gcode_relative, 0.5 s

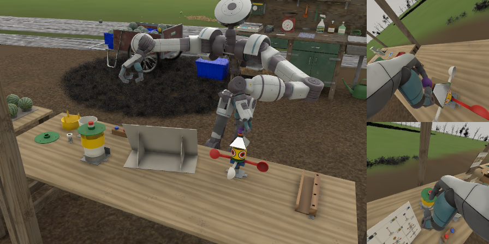R 829 -216 453, 21 30 -93, 82 -57 0, 20, tips 24 30 133, 25 87 135, 8 54 93. L 663 417 271, -1 -1 -100, -49 -87 1, 15, tips 24 -32 133, 26 -81 135, 9 -54 93. Base. Camera 2068 1058 1085, -72 -53 -45, -60 80 1

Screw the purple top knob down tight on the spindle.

T1 G91 G1 X0.0 Y0.0 Z0.0 A0.0 B0.0 C0.0 S20.5
T2 G91 G1 X2.5 Y1.5 Z-0.1 A-0.2 B-0.5 C-42.4 S0.0
T2 M100 (thumb) 0.2 -8.1 -2.1
T2 M100 (index) 0.8 5.8 -2.0
T2 M100 (middle) 0.0 0.1 -6.4
